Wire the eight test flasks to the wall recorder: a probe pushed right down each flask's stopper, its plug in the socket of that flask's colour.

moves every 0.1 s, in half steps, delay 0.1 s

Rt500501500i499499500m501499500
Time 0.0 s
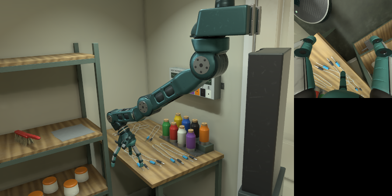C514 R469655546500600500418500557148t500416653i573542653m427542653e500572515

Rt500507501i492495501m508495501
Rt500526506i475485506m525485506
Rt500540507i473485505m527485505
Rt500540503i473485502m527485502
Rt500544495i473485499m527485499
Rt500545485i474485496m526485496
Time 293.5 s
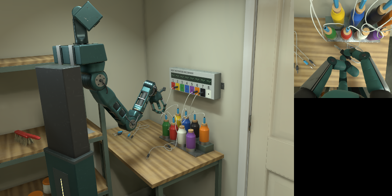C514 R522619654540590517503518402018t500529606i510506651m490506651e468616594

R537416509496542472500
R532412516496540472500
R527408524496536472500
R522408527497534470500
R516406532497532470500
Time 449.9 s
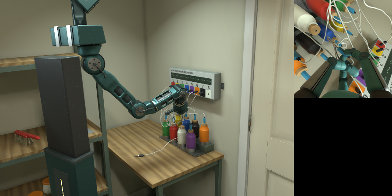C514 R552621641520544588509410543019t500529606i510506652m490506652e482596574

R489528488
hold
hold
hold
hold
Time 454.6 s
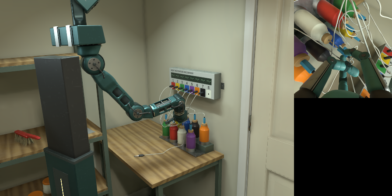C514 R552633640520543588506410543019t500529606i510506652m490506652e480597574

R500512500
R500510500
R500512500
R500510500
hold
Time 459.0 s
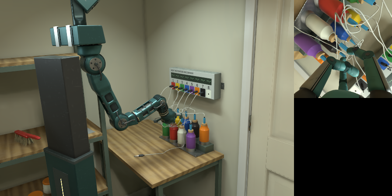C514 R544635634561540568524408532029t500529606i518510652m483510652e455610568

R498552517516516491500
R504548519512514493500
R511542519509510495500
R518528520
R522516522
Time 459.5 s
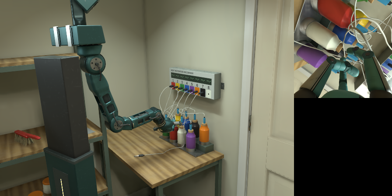C514 R545647639571528564521404519029t500529606i518510652m483510652e453610569

R522508522
R522504522
R520502519
R519500517
R517498513
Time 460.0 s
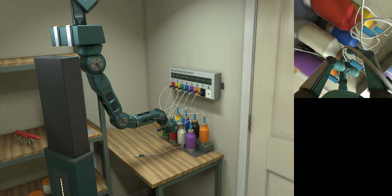C514 R551649644571528564521404519029t500529606i518510652m483510652e460607574

R512500509
R506500506
hold
hold
hold
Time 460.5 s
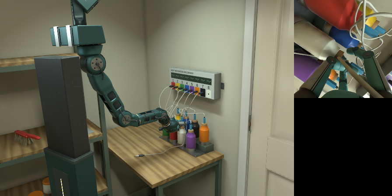C514 R553648646571528564521404519029t500529606i518510652m483510652e462606575

hold
R502496499
R501492497
R498486492
R492484486
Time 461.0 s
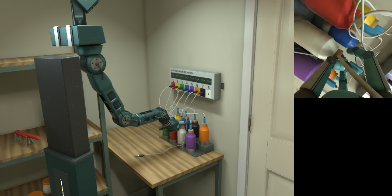C514 R553647645571528564521404519029t500529606i517510652m483510652e461606575

R490482483
R489478485
R490476490
R493472492
R498468497
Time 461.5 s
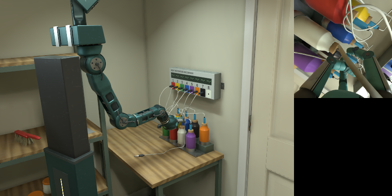C514 R551641642571529564521404519029t500529606i517510652m483510652e458608572

R500466500
R502468503
R503472505
R504484502
hold
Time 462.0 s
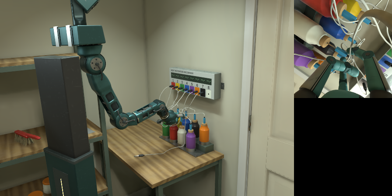C514 R551634642571529564521404519029t500529606i518510652m483510652e459608573

hold
hold
hold
hold
R499492503
R501486502
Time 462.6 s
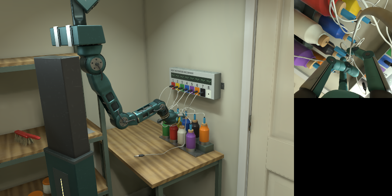C514 R551633642571528564521404519029t500529606i518510652m483510652e459608573

R502486503
R502490503
hold
hold
hold
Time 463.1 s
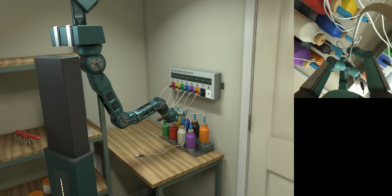C514 R551631643571528564521404519029t500529606i518510652m483510652e460607573

Ri485491496m515492496
Ri483490494m518490493
Ri484491494
Ri486492492m513492492
Ri482489489m518489488
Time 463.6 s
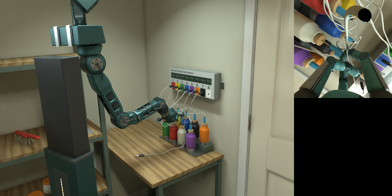C514 R551631643571528564521404519016t500529606i509505651m492505651e460607573

hold
hold
Ri482490488
hold
hold
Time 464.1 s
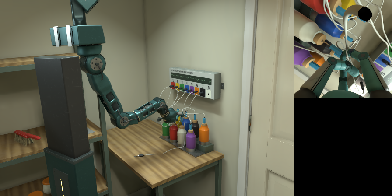C514 R551631643571528564521404519015t500529606i508505651m492504651e460607573

R501512502
R501524502
R500530500
R500532500
R497538499
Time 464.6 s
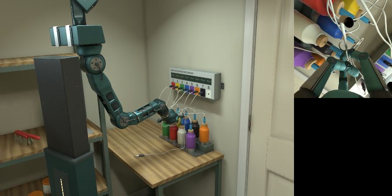C514 R552633643571527565520404518015t500529606i508505651m492505651e459607573

R497544499
R497550499
R500546500
R498542501
R497540499
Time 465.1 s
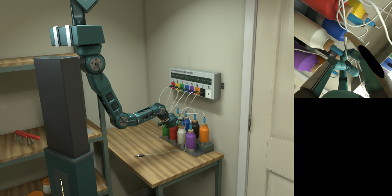C514 R552639643572526565519403518016t500529606i508505651m492505651e459608573

hold
R498540501
hold
hold
R498514501
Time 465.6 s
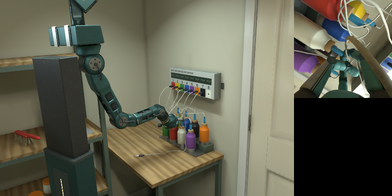C514 R552640643572524565518403516016t500529606i508505651m491505651e459608573

R498494501
R499492503
hold
R497494499
hold
